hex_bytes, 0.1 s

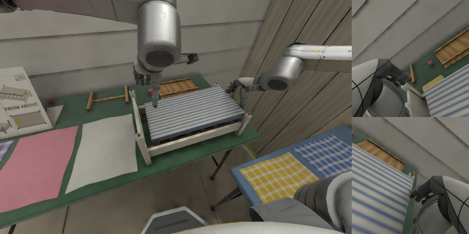R 282 377 481, -3 99 11, -20 -12 97, 104, tips 9 -11 133, 25 112 135, 7 113 135, -11 113 132. L -89 256 370, -12 99 7, 45 12 -88, 104, tips 9 10 133, 25 -110 136, 6 -113 135, -11 -113 131. Base. Head -12 46. Camera 508, 0 72 69, 100 0 0

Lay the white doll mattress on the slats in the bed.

81A7F5806800800800000800800800800800800800800800800800800800800800800800800000800800800800800800800800800800800800800800800800800
